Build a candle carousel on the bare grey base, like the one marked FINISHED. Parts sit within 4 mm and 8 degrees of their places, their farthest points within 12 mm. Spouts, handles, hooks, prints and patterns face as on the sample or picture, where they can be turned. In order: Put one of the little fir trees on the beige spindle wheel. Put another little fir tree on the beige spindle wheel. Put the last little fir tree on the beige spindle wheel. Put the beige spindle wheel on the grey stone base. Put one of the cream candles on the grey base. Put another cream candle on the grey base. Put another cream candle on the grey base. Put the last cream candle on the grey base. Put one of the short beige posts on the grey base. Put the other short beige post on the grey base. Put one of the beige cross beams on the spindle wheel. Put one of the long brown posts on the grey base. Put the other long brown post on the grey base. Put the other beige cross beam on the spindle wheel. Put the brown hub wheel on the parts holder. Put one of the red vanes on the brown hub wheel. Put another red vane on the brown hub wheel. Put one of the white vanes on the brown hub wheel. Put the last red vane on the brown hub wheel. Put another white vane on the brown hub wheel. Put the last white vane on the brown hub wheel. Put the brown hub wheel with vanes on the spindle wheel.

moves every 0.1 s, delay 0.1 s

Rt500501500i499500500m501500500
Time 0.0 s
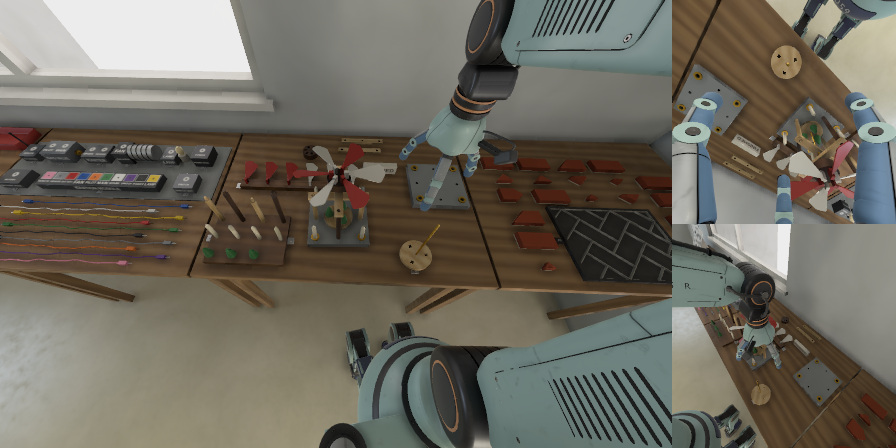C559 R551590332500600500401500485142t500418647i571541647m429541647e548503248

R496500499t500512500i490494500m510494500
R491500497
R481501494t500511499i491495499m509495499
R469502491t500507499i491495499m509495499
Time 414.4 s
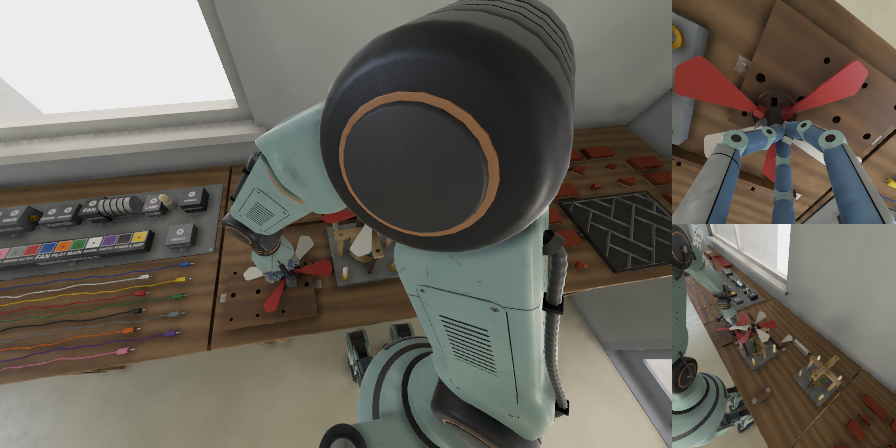C559 R461648300501600499401501487003t500492645i510504646m491504647e513519275

R501501501
R501503501i485498493
R500504501
R500505500
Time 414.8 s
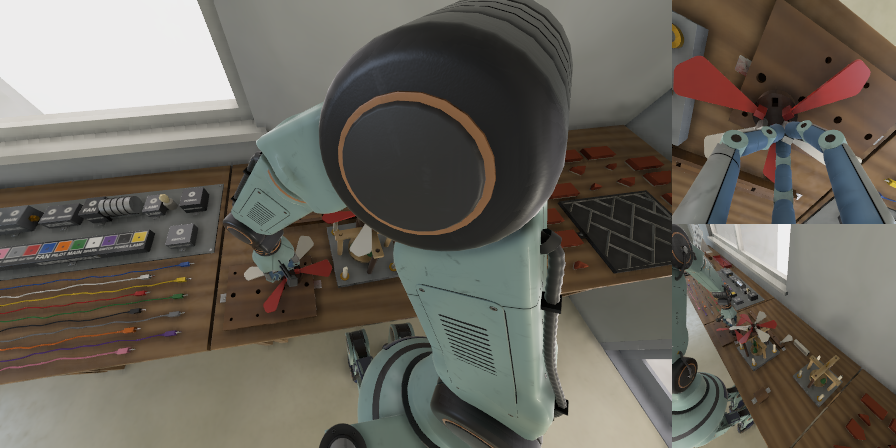C559 R462648300501600499401501487003t500492645i509505646m491504647e513519275

R500505500
R500505500
R500505500
R500505500
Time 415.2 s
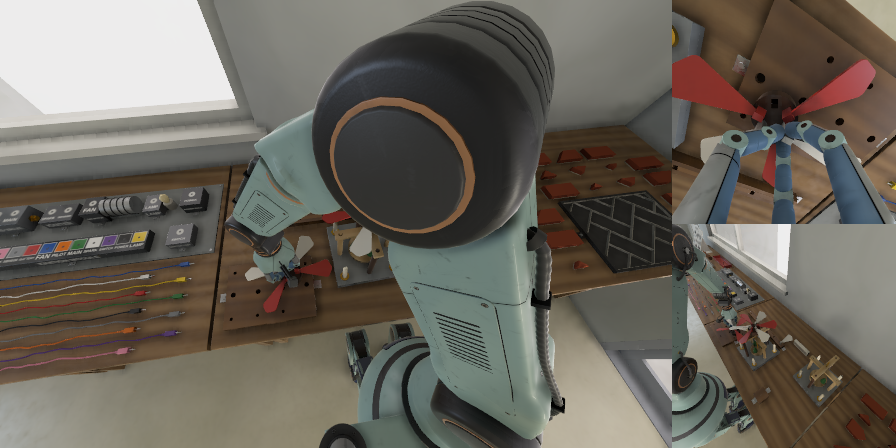C559 R461650301501600499401501487003t500492645i509505646m491504647e511520276

R500504500
Rt500501500
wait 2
Ri492499497m508499497
R500500500t500500499i499500500m501500500
R499497500500501500500t500498500i502501500m498501500
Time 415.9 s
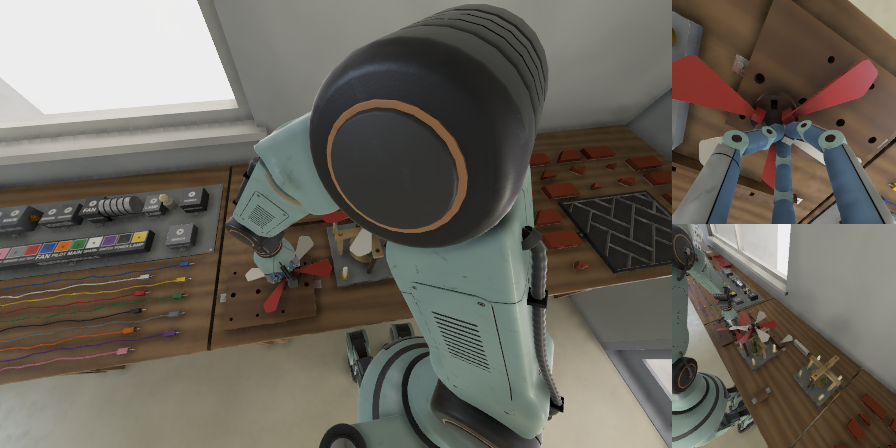C559 R461651301501600499401501487003t500492646i510505647m491504647e511521276

R498493500t500496500i503502500m497502500
R498489499501502501500t500497500
R498488499501502501500
R497491499501502500500t500499500i500501500
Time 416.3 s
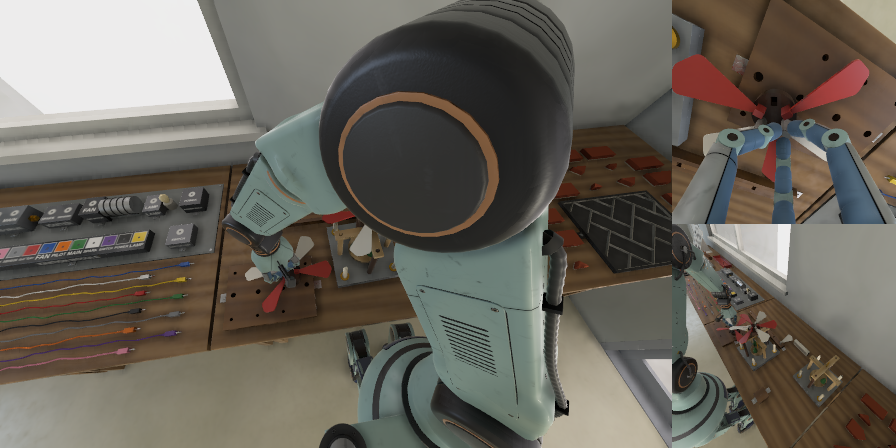C559 R461647300500600499401500489010t500488645i513506647m488506647e513519274

R497494499501502500500t500498501
R498497500m500501500
Rt500498501
R500500500
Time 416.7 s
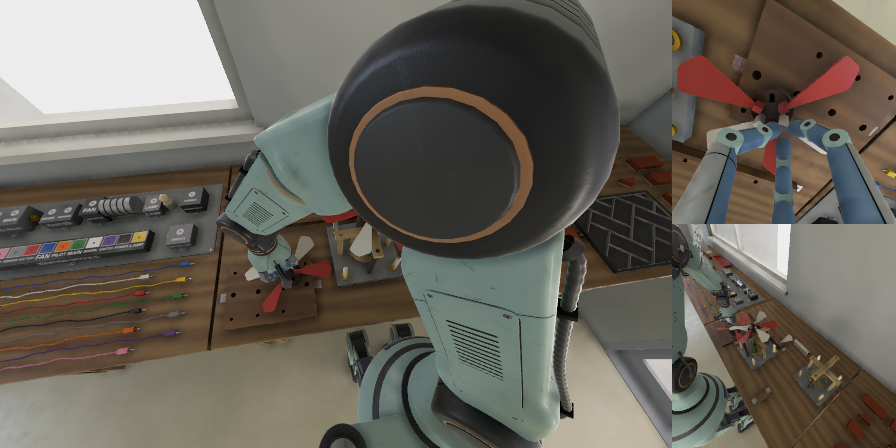C559 R460645300500600500400500491012t500487646i513507647m488507647e514518273

hold
Rt500504501i495498500m505497500
hold
R500501500t500505500i495497500m505497500
R500502500t500506499i495497499m506497499
R500503500t500506499i495497499
